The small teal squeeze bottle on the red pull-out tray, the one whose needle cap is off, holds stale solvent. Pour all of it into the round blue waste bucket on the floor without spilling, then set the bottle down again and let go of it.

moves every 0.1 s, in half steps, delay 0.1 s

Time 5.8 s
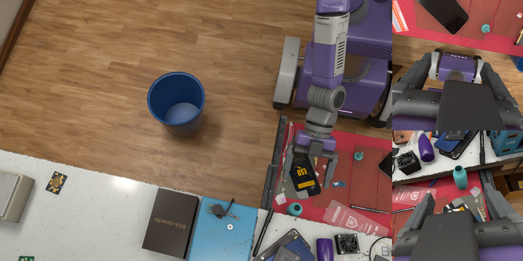C569 R548740298481557420403500524094e560657401 L614725329500600500403500524094e657648388

hold
hold
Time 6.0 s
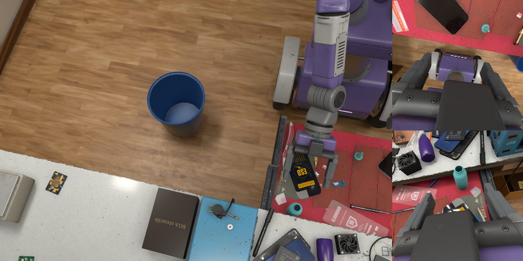C569 R548740298481557420403500524094e560657401 L614725329500600500403500524094e657648388

hold
R498506496500500500484
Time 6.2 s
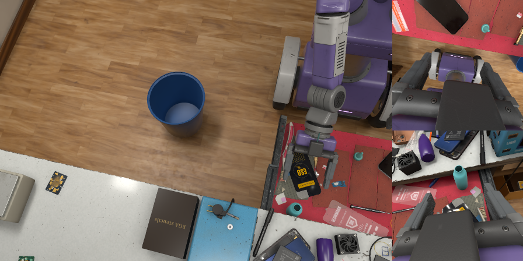C569 R548740298481557420403500524094e560657401 L614725329500600500403500524094e657648388

R492514488500500500469
R485524477 L500502500
